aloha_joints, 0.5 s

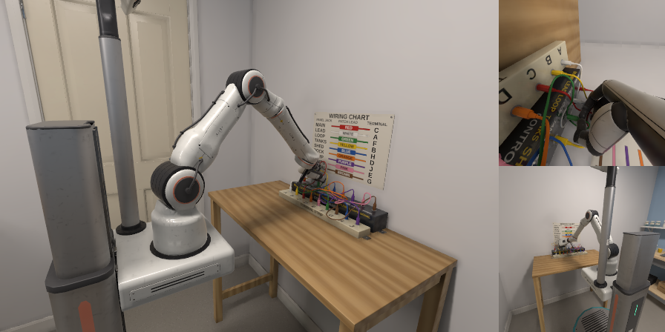R joints -9 35 99 -53 -33 -14, 825 202 110, 82 -8 -57, 11 99 1, 0, tips 25 56 154, 28 76 157, 9 62 99, -14 58 88, -30 57 80. Torso joints 556. Base. Camera -81 -642 472, 48 84 -24, 87 -50 1
[-0.158, 0.612, 1.725, -0.918, -0.572, -0.242, 0.00, 0.025, 0.056, 0.154, 0.028, 0.076, 0.157, 0.009, 0.062, 0.099, -0.014, 0.058, 0.088, -0.030, 0.057, 0.080, 0.556, 0.000, 0.000, 0.000]

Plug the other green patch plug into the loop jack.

[-0.158, 0.630, 1.733, -0.877, -0.585, -0.280, 0.00, 0.028, 0.078, 0.142, 0.030, 0.056, 0.144, 0.009, 0.062, 0.091, -0.015, 0.059, 0.081, -0.030, 0.059, 0.073, 0.556, 0.000, 0.000, 0.000]
